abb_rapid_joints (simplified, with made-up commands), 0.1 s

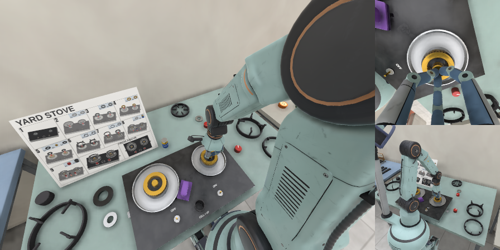R joints 12 1 138 3 31 43, 275 -65 114, 0 -1 -100, 53 -85 0, 4, tips 0 -5 146, 11 7 146, -11 7 147. Torso joints 220. Base. Head -28 49. Camera 44 174 684, 58 -30 -76, -46 -89 0
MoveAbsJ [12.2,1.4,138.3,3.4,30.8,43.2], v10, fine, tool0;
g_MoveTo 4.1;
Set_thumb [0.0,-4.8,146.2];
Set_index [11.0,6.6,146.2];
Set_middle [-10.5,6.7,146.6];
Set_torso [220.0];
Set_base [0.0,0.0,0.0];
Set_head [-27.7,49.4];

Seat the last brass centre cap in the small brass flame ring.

MoveAbsJ [12.1,2.5,138.5,3.6,29.5,43.1], v50, fine, tool0;
g_MoveTo 0.0;
Set_thumb [0.0,-2.9,143.8];
Set_index [4.6,2.3,143.0];
Set_middle [-1.4,1.5,142.6];
Set_base [0.1,0.0,0.0];
